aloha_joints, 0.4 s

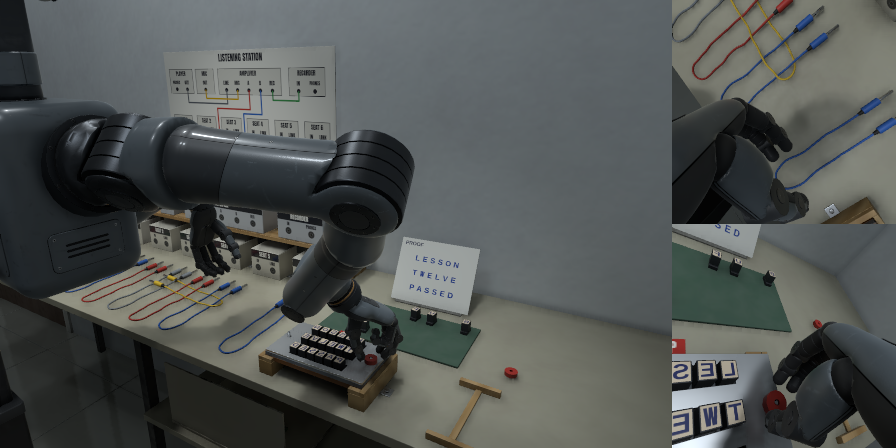R joints 50 86 -100 126 12 -62 125, 453 -326 81, 0 0 -100, 82 -57 0, 27, tips 15 24 123, 25 66 124, 6 69 124, -13 42 58. L joints 14 25 -32 128 39 -114 152, 443 70 176, 9 -71 -70, 8 -70 71, 46, tips 17 -16 124, 26 -79 125, 6 -78 124, -15 -79 121. Torso joints 726. Base. Camera -224 -776 607, 75 59 -31, 62 -79 -1
[0.244, 0.444, -0.554, 2.232, 0.676, -1.984, 2.648, 0.48, 0.017, -0.016, 0.124, 0.026, -0.079, 0.125, 0.006, -0.078, 0.124, -0.015, -0.079, 0.121, 0.873, 1.500, -1.754, 2.206, 0.213, -1.090, 2.180, 0.28, 0.015, 0.024, 0.123, 0.025, 0.066, 0.124, 0.006, 0.069, 0.124, -0.013, 0.042, 0.058, 0.726, 0.000, 0.000, 0.000]

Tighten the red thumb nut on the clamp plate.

[0.245, 0.443, -0.553, 2.231, 0.677, -1.984, 2.648, 0.49, 0.017, -0.015, 0.124, 0.026, -0.079, 0.125, 0.006, -0.078, 0.124, -0.016, -0.078, 0.121, 0.817, 1.638, -1.759, 2.072, -0.134, -0.425, 1.821, 0.34, 0.016, 0.022, 0.124, 0.026, 0.071, 0.125, 0.006, 0.072, 0.124, -0.013, 0.041, 0.066, 0.726, 0.000, 0.000, 0.000]
